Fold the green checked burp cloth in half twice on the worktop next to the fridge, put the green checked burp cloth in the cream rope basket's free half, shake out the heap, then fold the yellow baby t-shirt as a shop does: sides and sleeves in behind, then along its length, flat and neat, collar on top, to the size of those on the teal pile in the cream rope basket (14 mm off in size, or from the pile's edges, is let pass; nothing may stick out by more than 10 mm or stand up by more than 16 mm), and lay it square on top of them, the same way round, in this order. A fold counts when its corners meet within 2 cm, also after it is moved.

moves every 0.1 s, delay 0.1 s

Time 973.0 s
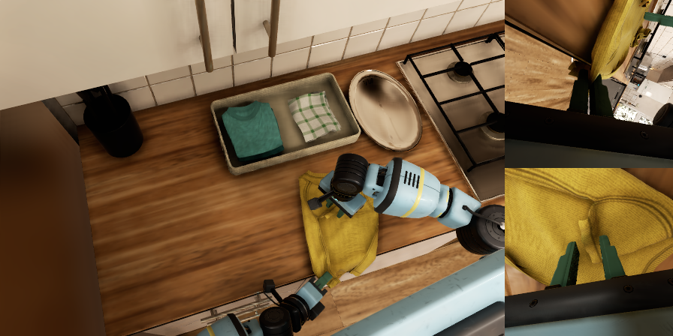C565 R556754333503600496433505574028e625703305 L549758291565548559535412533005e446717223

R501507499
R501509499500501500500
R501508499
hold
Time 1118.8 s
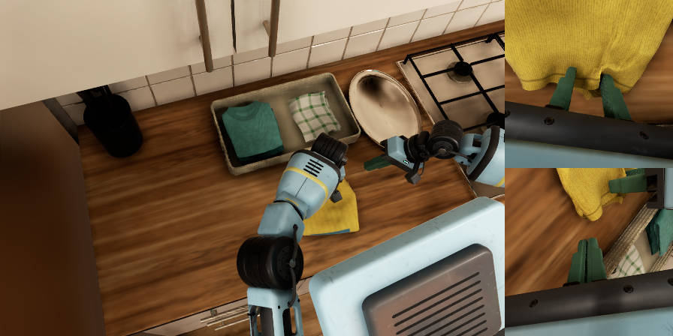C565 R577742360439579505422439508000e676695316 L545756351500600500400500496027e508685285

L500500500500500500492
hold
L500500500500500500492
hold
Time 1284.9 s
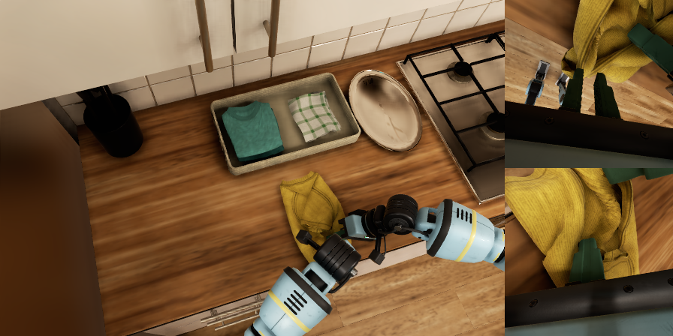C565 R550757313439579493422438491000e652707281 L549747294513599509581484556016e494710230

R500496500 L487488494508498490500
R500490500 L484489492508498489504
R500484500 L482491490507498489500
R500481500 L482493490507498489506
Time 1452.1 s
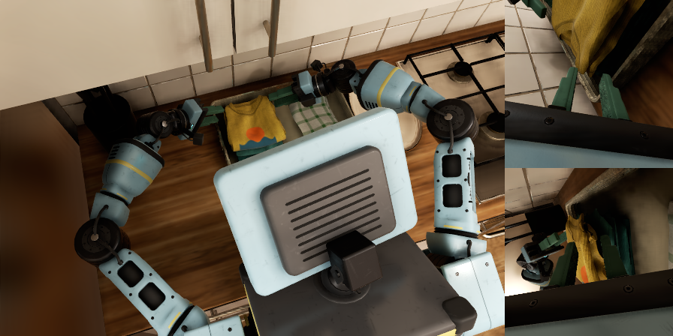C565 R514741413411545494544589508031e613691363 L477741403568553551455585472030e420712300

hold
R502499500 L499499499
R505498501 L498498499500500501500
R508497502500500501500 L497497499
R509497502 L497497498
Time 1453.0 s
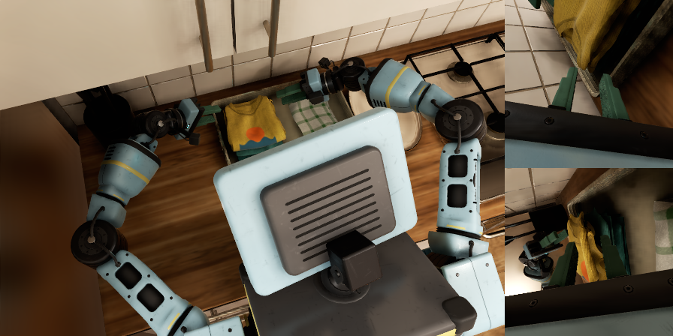C565 R520739414410543494543590508031e617690362 L475739402567553551454584473030e419711299

R506498501 L498498499
R504499501 L498499499
R502499501
hold
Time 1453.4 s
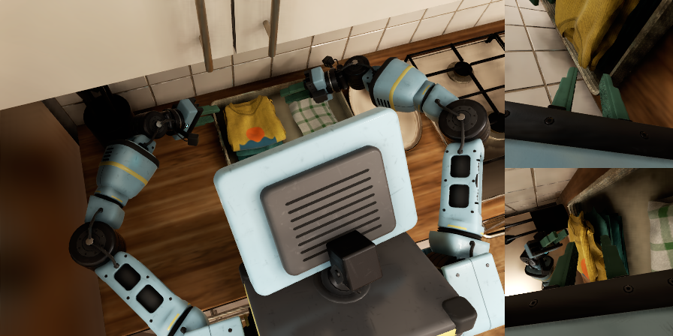C565 R522738415410543494543590508031e619690362 L474738401567553551454585473030e418710298

hold
B495500500
B483500500
B468500500
B457500500
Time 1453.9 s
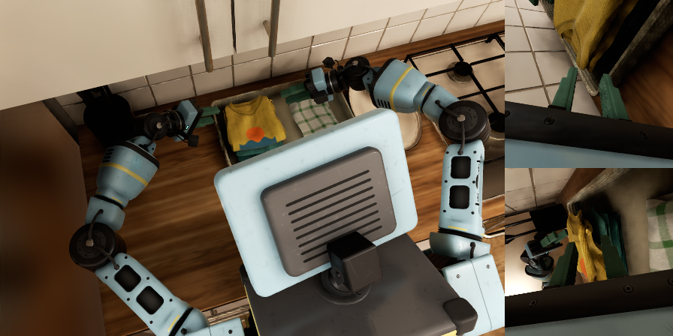C565 R522738414410543494543590508031e620690359 L475738401567553551454585473030e419710295

B456500500
B463500500
B479500500
hold
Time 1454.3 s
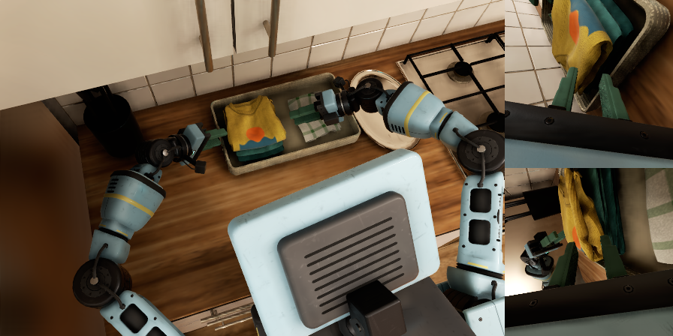C565 R528737394410543494543590509031e625690342 L481737380567553552454585474030e424710278

hold
R499502502500500500500 L499502503
hold
R501498498
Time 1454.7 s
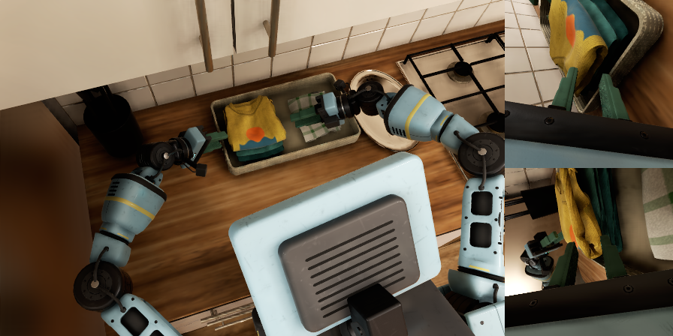C565 R528738394410543494543590508031e626690341 L481738381567553551454585473030e424710277

hold
hold
hold
hold
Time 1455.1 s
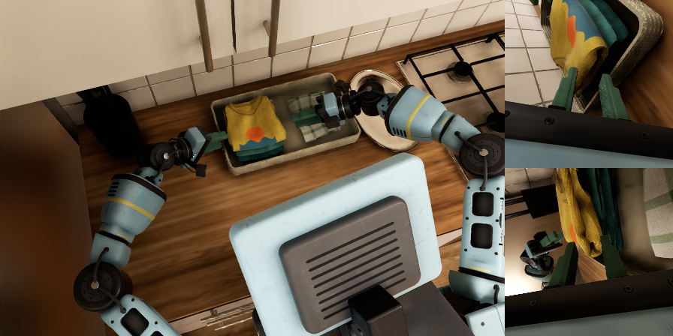C565 R528738393410543494543590509031e626690341 L481738380567553551454585473030e424710277

R499497500500500500497 L500497500500500499500
R498494501500499500500 L500495501501500498496
R497491501 L500492501501500497500
R497490501499498500496e492493499 L501490502501501497500
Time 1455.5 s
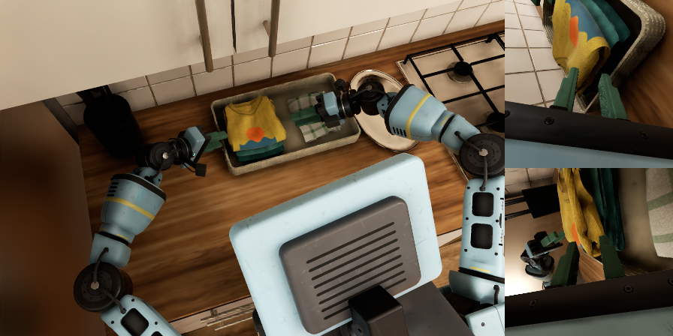C565 R528736393410543494543590509028e625689341 L481737380568552552455585474026e424710276

R497490501e490491499 L501490502502501497500
R495491500499498500500e490493499 L502493502502501497496
R494494500e491496500 L501495502501500496500
R494497500499498500496e490499501 L502496502501500496497
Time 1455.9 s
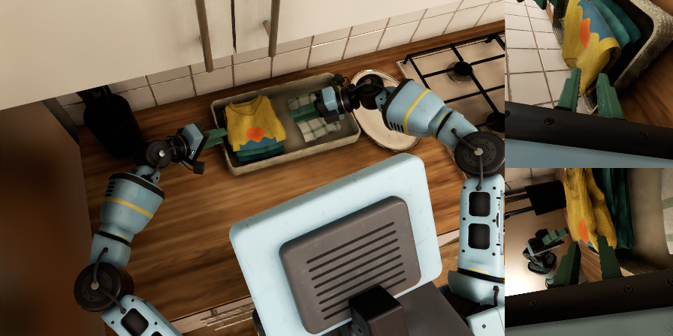C565 R527732394410543491543590509024e622686340 L481733381571547552459588476022e425711277

R494499501 L503498502
R492500501500500500497 L504499503
R490500500 L506500504
R489500500 L508500505500500500495
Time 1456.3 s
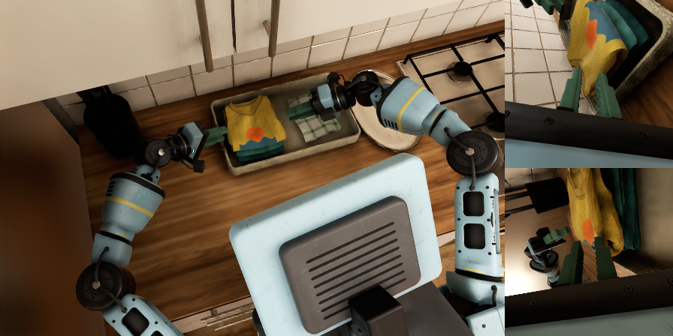C565 R523732394411543489542590509017e618686341 L482732382573544552462590477019e425712278

R489500499 L509500505
R490500499500500500495e490498500 L508500504
R491500500 L507500503
R492500499 L506500503
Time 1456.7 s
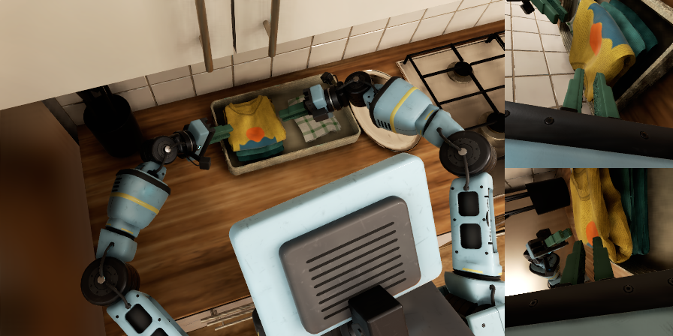C565 R519732394410543489543590509012e614686341 L486732384573544552462590477014e427712280

R495503499 L504503502
R497506499 L503506501500500500497
R497509499 L503509501
R497510499 L502510501
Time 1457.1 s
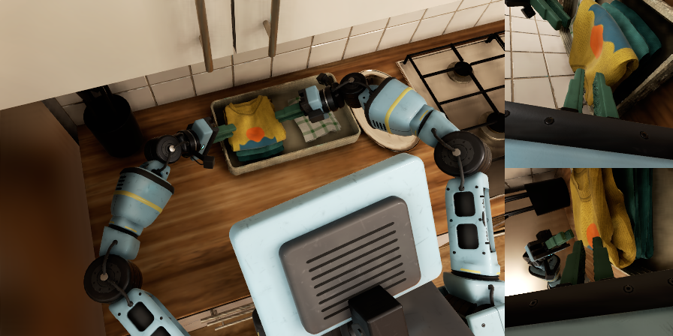C565 R516733393410543489543590509012e612687341 L488733385573544552462590477011e428713281

R497510499 L502511500
R498509499 L502510500
R498508499 L502508500
R498507500 L502506501
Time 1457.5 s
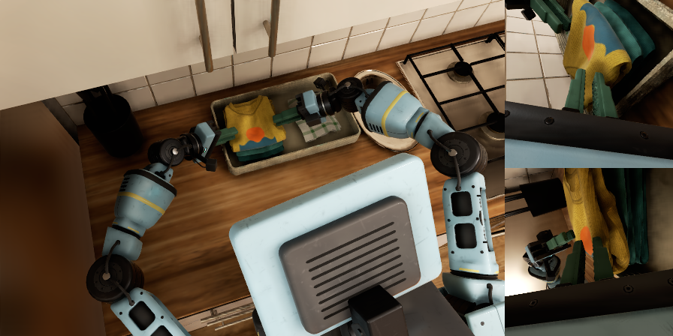C565 R515737393410543489542590509012e611689342 L489737385573544552462590477011e429715281

R498505500 L501505501
R499504500 L500504500
hold
L500501500
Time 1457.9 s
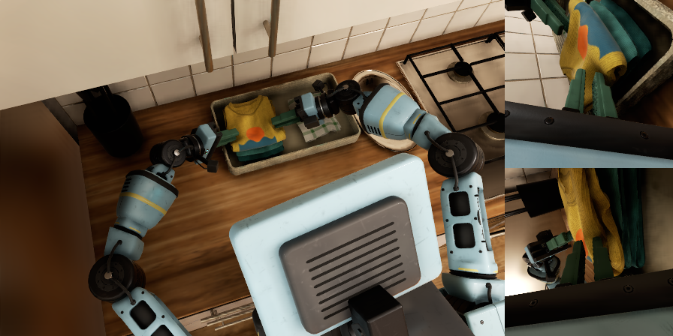C565 R514740393410543489542590509012e611691342 L489739385573544552462590477011e429716282

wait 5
R500501500 L500501500
R500502500 L500502500
R500502500 L500502500
R500502500 L500502500
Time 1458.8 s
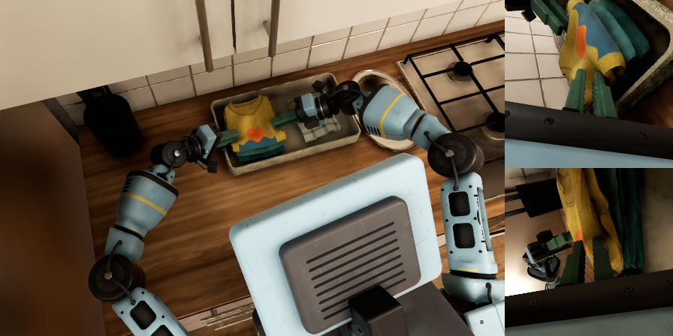C565 R514740393410543489542590509012e611691342 L489740385573544552462590477011e429716282

R500502500
L500501500
R500501500 L500501500
L500502500
